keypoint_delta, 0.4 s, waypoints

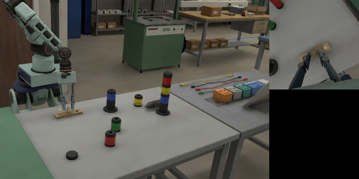R -296 733 1458, 13 95 -30, -93 1 -36, 32. Camera 787, 3 39 92, 100 -8 0

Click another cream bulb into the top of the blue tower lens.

R499511500501501500501501500
